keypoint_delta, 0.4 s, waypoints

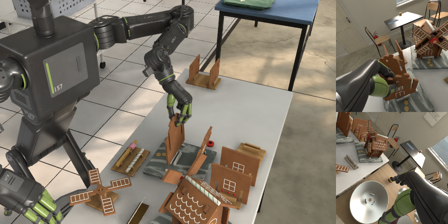R -302 673 518, -1 100 0, 99 1 -14, 96, tips 15 -12 123, 21 106 124, 4 106 125, -13 107 122, -28 104 102. L 27 766 970, -13 94 -31, -92 1 39, 1, tips 15 -38 125, 25 -54 126, 6 -55 125, -10 -43 56, -22 -42 51. Base. Camera 954, 0 60 80, 100 0 0

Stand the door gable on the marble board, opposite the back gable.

R500500500t500500500i500500500r500500500l500500500 L499516503506497489498497495t505475490i496514494m499510495r500500500l500500500
